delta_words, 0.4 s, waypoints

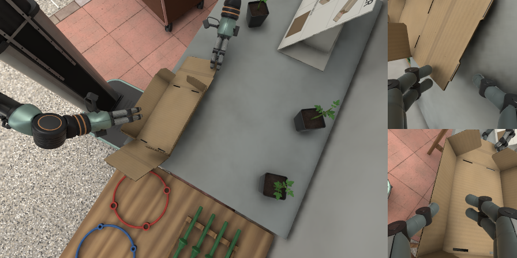R -208 623 213, 66 63 42, 74 -64 -20, 39, tips 0 -29 146, 12 27 147, -12 28 147. L 81 637 409, -22 64 -73, 20 76 61, 60, tips 0 39 146, 12 -38 146, -12 -38 146. Base. Camera 684, -1 97 25, 100 1 0

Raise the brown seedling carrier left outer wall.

R right 9 up 12 near 5 tipaway 0 open 2t500498500i500500500m500500500 L left 11 near 22 tipaway 0 open 1t500499500i500500500m500500500 B500500500
